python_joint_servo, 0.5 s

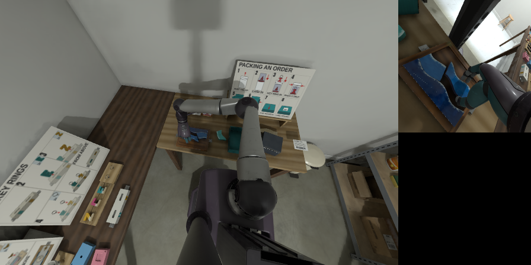R joints -4 92 72 77 -64 86 -123, 391 313 837, 15 5 -99, -93 -33 -16, 46, tips 15 15 124, 24 76 125, 6 76 125, -10 41 59, -22 41 52. Torso joints 767. Base. Camera 7 166 1634, 47 8 -88, 18 -98 0
arm.servo_j([-0.070, 1.609, 1.257, 1.351, -1.119, 1.509, -2.145])
arm.gripper.move(0.046)
arm.move_thumb(0.015, 0.015, 0.124)
arm.move_index(0.024, 0.076, 0.125)
arm.move_middle(0.006, 0.076, 0.125)
arm.move_ring(-0.010, 0.041, 0.059)
arm.move_little(-0.022, 0.041, 0.052)
torso.move(0.767)
base.move(0.000, 0.000, 0.000)

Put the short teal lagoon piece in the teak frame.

arm.servo_j([-0.087, 1.601, 1.250, 1.287, -1.132, 1.518, -2.217])
arm.move_thumb(0.015, 0.016, 0.125)
arm.move_index(0.024, 0.077, 0.125)
arm.move_middle(0.006, 0.077, 0.125)
arm.move_ring(-0.010, 0.040, 0.065)
arm.move_little(-0.020, 0.038, 0.057)
